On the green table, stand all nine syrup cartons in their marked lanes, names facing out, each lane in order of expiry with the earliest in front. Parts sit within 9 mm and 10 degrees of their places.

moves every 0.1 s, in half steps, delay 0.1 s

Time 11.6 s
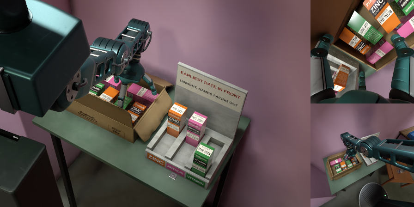C549 R487770493500600500537500593148t500416653i573542653m427542653e475687451

hold
R503500505503506501500
R507498512505516501500
R511494519509530504500
R516492526515542505500
R519486531519550507500
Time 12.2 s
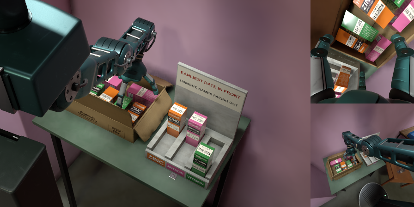C549 R489769497499600507555495583148t500416653i573542653m427542653e478689449

R521478531520556509500
R522470529521560508500
R520462521521562508500
R522448510521562511500
R525434499521560511500
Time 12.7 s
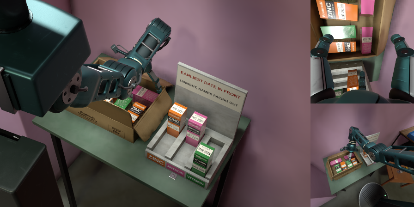C549 R495760504500596526591489539148t500416653i573542653m427542653e481701437

R532422488520558509500
R539416479520554509500
R546414475517548509500
R551414472514544508500
R553418472514540508500
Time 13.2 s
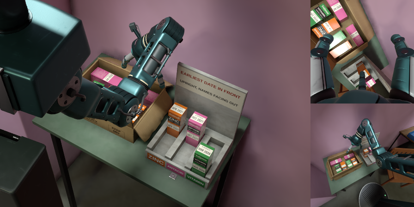C549 R506737499508591540599495491148t500416653i573542653m427542653e484709425

R555428471511538507500
R559442466510538508500
R565458461509540511500
R573474454507542512500
R581482449508546514500
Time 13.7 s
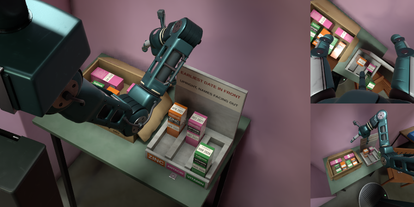C549 R523723489516589544589506455148t500416653i573542653m427542653e490710418

R583488448508546514500
R578496448506544513500
R569504451505538511500
R555510460502532508500
R541510471503524505500
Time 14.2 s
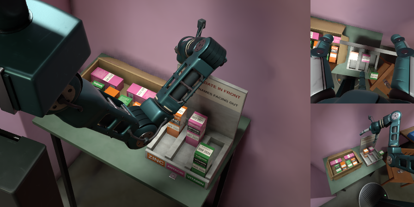C549 R542722476521588542565519426148t500416653i573542653m427542653e495711409

R530508480502516503500
R517506490501510502500
R507504496
hold
hold
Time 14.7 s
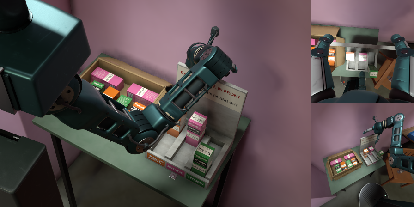C549 R547724473523588541558521421148t500416653i573542653m427542653e495711407

hold
B500500504
B501500514
B502500528
R498500504 B504500541
B505500552
R497500504 B505500562
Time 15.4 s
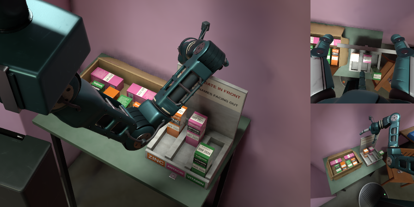C549 R536724483519588543565521427148t500416653i573542653m427542653e490711414

B506500569
B506500574
B506500576
R498500501500498500500 B506500575
B507500572
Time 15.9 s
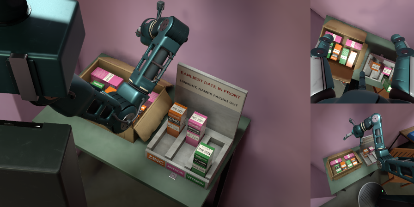C549 R503724506508588546582521447148t500416653i573542653m427542653e476711427

B506500566
B505500559
B504500548
R502498498 B503500536
R504498498 B502500522
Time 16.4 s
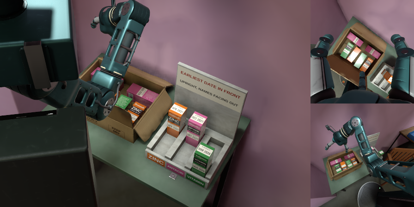C549 R471724517497588547592521467148t500416653i573542653m427542653e464711434

R504500498500502500500 B501500509
R504500498
hold
hold
hold
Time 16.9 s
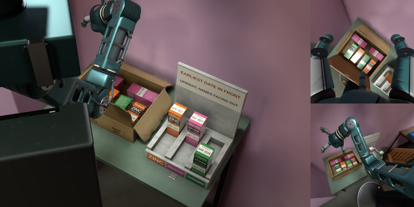C549 R468724518496588547593521468148t500416653i573542653m427542653e463711434

hold
hold
R500508500e500508500
R500524500e500524500
R500540500e500538500
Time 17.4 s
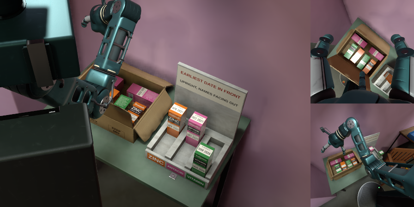C549 R468725518496588547593521468148t500416653i573542653m427542653e463713434

R500550500e498546498
R500554500e498546496
R500548500e498544498
R500540500e500542500
R500538500e500542502
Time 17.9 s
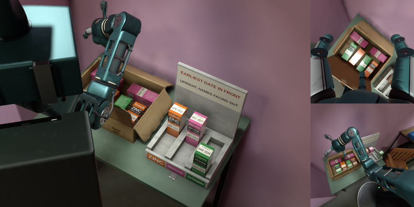C549 R468738518496588547593521468148t500416653i573542653m427542653e463726433

R500540500e500542502
R500534500e502540504
R500520500e502528504
hold
hold
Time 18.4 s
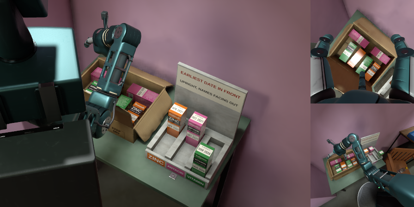C549 R468746518496588547593521468148t500416653i573542653m427542653e463734434

hold
hold
hold
R500518500
R500534502
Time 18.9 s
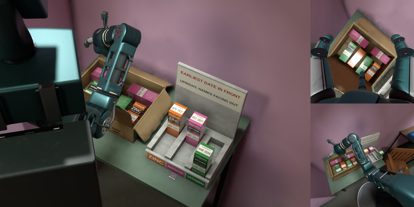C549 R468747518496588547593521468148t500416653i573542653m427542653e463734434

R500546502
R500548502
R500540500
R500528500
R500514500
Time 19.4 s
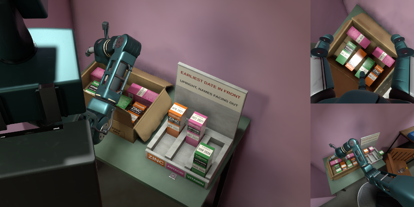C549 R468758518496588547593521468148t500416653i573542653m427542653e461736430

hold
hold
hold
R509492489500502498500
R520484475504506496500
R530472462506512494500
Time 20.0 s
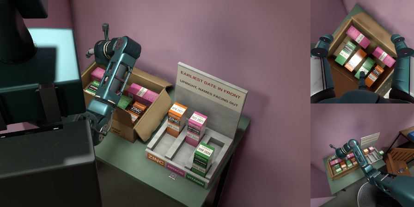C549 R469758517498588547592520467148t500416653i573542653m427542653e461737428

R539464450508514495500
R546458441508516493500
R550454435511520491500
R550454435511520491500
R544460441508518493500
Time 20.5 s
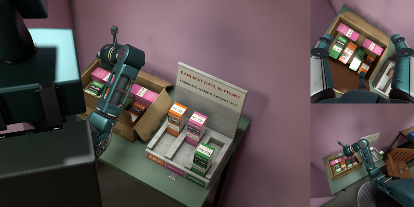C549 R481747502511583554588517455148t500416653i573542653m427542653e461742417

R537466450506514492500
R531472460504512494500
R524482469504510496500
R517488479502508496500
R509494491
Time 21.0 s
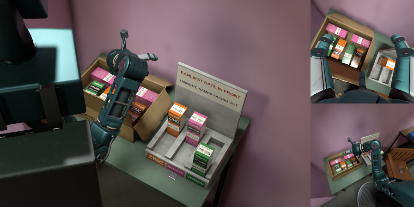C549 R490739490522579557583516446148t500416653i573542653m427542653e461743412

hold
hold
hold
hold
R509492487504504500500
R520486473506508498500
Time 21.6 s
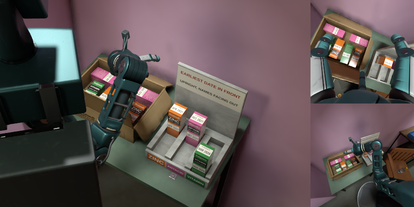C549 R491738489524578557582516445148t500416653i573542653m427542653e462743412

R535486456506514496500
R546488445506518496500
R558498435506520496500
R568508432506524498500
R572516430506526500500
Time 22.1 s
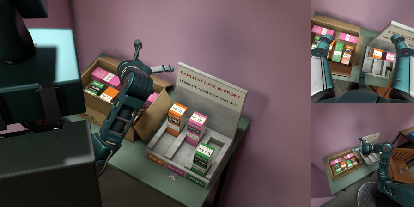C549 R505736474535574557572518433148t500416653i573542653m427542653e460745403

R572520432504524500500
R568522436504524500500
R564520440504522500500
R553518449504518500500
R543514459502516500500
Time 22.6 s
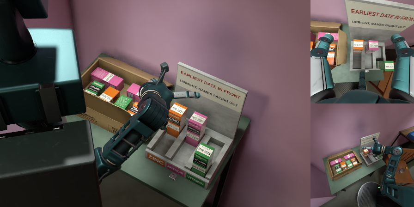C549 R523741457545572553557522421148t500416653i573542653m427542653e459746397

R532510470502512500500
R521508481502508500500
R511504491
hold
hold
